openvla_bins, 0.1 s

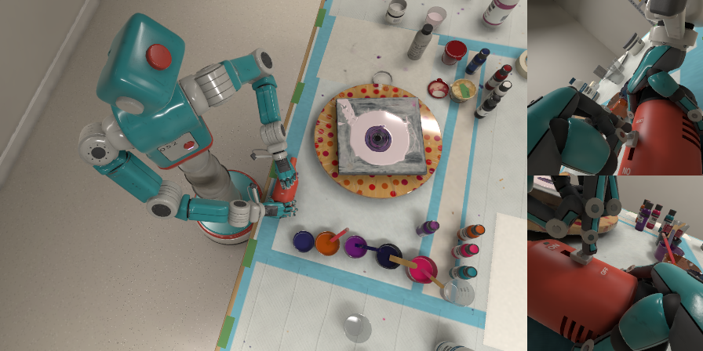R 59 75 1066, 37 -27 89, 92 22 -32, 63, tips 10 -8 80, 14 66 83, 3 64 83, -8 77 76, -19 77 62. L 60 34 1027, 13 69 71, -30 -65 70, 0, tips 14 -29 53, 12 -30 82, 4 -29 49, -7 -26 44, -15 -25 39. Camera 1073, -8 -31 -95

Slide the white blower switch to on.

128 128 128 128 128 128 194 127 129 128 128 127 128 128 128 128 128 128 128 128 128 128 128 129 130 128 128 128 0 128 128 128 128 128 128 128 128 128 128 128 128 128 128 128
